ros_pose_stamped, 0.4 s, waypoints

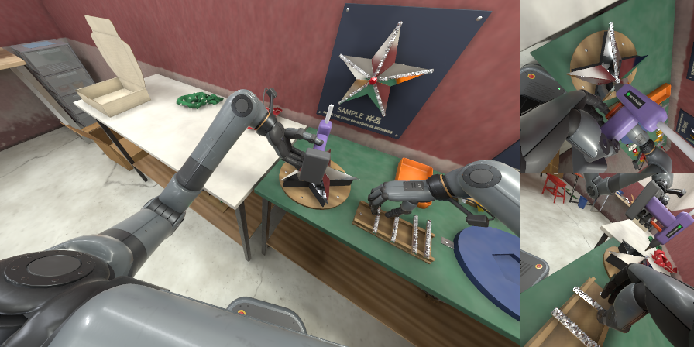R 470 -284 871, -2 1 -100, 24 97 0, 19, tips 16 29 123, 25 65 125, 6 64 124, -14 65 121. L 518 -44 1032, -16 -99 3, -7 4 100, 38, tips 17 -22 124, 27 -87 125, 6 -67 125, -14 -68 121. Base. Camera 127 18 1344, 65 15 -75, 23 -97 0
right_pose: {position: {x: 0.4702, y: -0.2838, z: 0.8715}, orientation: {x: -0.122, y: -0.992, z: -0.002, w: 0.010}}
right_gripper: {position: 0.0193}
right_thumb: {thumb_x: 0.0163, thumb_y: 0.0290, thumb_z: 0.1233}
right_index: {index_x: 0.0252, index_y: 0.0651, index_z: 0.1245}
right_middle: {middle_x: 0.0056, middle_y: 0.0644, middle_z: 0.1242}
right_ring: {ring_x: -0.0142, ring_y: 0.0650, ring_z: 0.1205}
left_pose: {position: {x: 0.5181, y: -0.0445, z: 1.0318}, orientation: {x: 0.692, y: -0.082, z: -0.031, w: 0.716}}
left_gripper: {position: 0.0381}
left_thumb: {thumb_x: 0.0173, thumb_y: -0.0224, thumb_z: 0.1237}
left_index: {index_x: 0.0272, index_y: -0.0872, index_z: 0.1246}
left_middle: {middle_x: 0.0056, middle_y: -0.0668, middle_z: 0.1253}
left_ring: {ring_x: -0.0145, ring_y: -0.0680, ring_z: 0.1208}
base: {forward: 0.0000, left: 0.0000, turn_left: 0.000}

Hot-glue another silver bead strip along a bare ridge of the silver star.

right_pose: {position: {x: 0.4700, y: -0.2845, z: 0.8680}, orientation: {x: -0.126, y: -0.992, z: -0.003, w: 0.006}}
right_gripper: {position: 0.0196}
right_thumb: {thumb_x: 0.0164, thumb_y: 0.0287, thumb_z: 0.1234}
right_index: {index_x: 0.0248, index_y: 0.0654, index_z: 0.1246}
right_middle: {middle_x: 0.0056, middle_y: 0.0645, middle_z: 0.1242}
right_ring: {ring_x: -0.0144, ring_y: 0.0644, ring_z: 0.1206}
left_pose: {position: {x: 0.5177, y: -0.0444, z: 1.0326}, orientation: {x: 0.691, y: -0.082, z: -0.030, w: 0.718}}
left_gripper: {position: 0.0228}
left_thumb: {thumb_x: 0.0183, thumb_y: -0.0354, thumb_z: 0.1207}
left_index: {index_x: 0.0292, index_y: -0.0801, index_z: 0.1247}
left_middle: {middle_x: 0.0056, middle_y: -0.0553, middle_z: 0.1212}
left_ring: {ring_x: -0.0144, ring_y: -0.0678, ring_z: 0.1207}
